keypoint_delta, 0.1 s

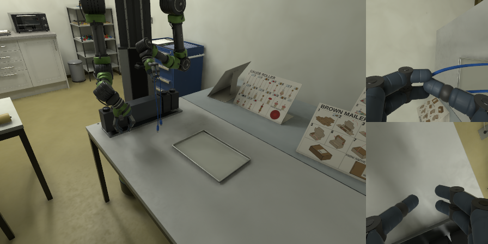R -295 629 961, 0 100 0, -97 0 -25, 22, tips 0 -20 145, 12 19 147, -12 18 147. L -130 379 1095, 42 21 -88, -9 98 19, 0, tips 0 4 130, 12 -3 132, -12 -3 131. Base. Camera 1479, 1 51 86, 100 -3 0

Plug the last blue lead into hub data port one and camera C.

R500500500t500500500i500499500m500500500 L500500500t500489492i500510493m500508495 B500500500
